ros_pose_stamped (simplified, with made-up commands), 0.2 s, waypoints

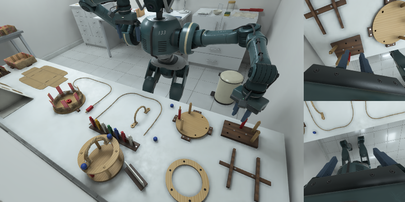R 281 -66 1105, 0 0 -100, 0 -100 0, 110. L 445 562 911, 0 -1 -100, -51 -86 1, 32. Base. Camera 955 458 1407, -61 -38 -69, -47 88 -7
right_pose: {position: {x: 0.2808, y: -0.0659, z: 1.1050}, orientation: {x: -1.000, y: 0.001, z: 0.000, w: 0.001}}
right_gripper: {position: 0.1100}
left_pose: {position: {x: 0.4454, y: 0.5623, z: 0.9109}, orientation: {x: 0.965, y: -0.264, z: 0.003, w: 0.005}}
left_gripper: {position: 0.0317}
base: {forward: 0.0000, left: 0.0000, turn_left: 0.000}

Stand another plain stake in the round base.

right_pose: {position: {x: 0.2808, y: -0.0658, z: 1.1050}, orientation: {x: -1.000, y: 0.001, z: 0.000, w: 0.001}}
left_pose: {position: {x: 0.4551, y: 0.6159, z: 0.9069}, orientation: {x: 0.965, y: -0.264, z: 0.002, w: 0.001}}
base: {forward: -0.0001, left: 0.0000, turn_left: 0.000}
